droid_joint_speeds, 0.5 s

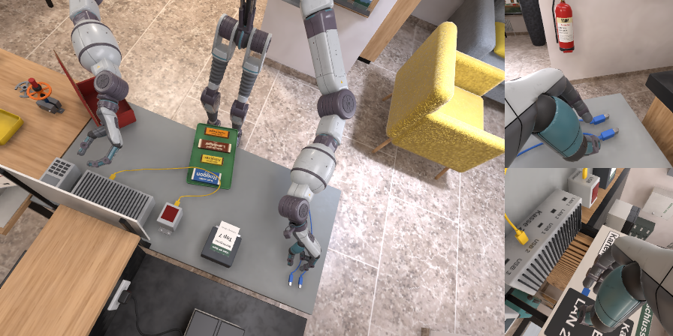R joints 64 48 -68 100 4 -34 -20, 852 -215 1015, 88 -36 -30, 33 93 -14, 31, tips 21 32 153, 30 84 154, 6 83 154. L joints 57 42 -45 60 11 -65 122, 876 609 865, 54 0 -84, 1 -100 0, 14, tips 22 -34 154, 23 -82 155, 8 -55 93. Torso joints 547. Base. Camera 1127 294 1992, -44 1 -90, -35 92 18

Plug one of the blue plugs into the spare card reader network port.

[0.00, 0.00, 0.00, 0.00, 0.00, 0.00, 0.00, 0.74, 0.000, 0.000, 0.000, 0.000, 0.000, 0.000, 0.000, 0.000, 0.000, 0.11, -0.20, -0.01, -0.36, -0.13, 0.01, 0.12, 0.89, 0.000, 0.000, 0.000, 0.000, 0.000, 0.000, 0.000, 0.000, 0.000, 0.000, 0.000, 0.000, 0.000]
